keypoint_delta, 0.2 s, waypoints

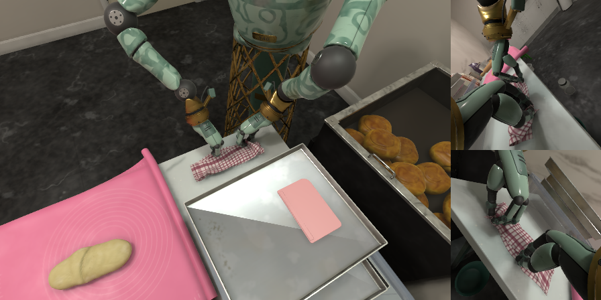R -37 643 399, 2 100 -2, 59 -3 -81, 0, tips 12 37 104, 19 39 104, 4 39 104. L 59 643 436, -5 100 -3, 87 5 49, 2, tips 13 -35 101, 18 -49 103, 3 -51 103. Camera 1355, -1 85 53, 100 1 0

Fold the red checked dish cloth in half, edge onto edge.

R500501500497500504503500496t502514494i496489494m500496498 L498501498496500497503500502t501494499i500505499m500502500
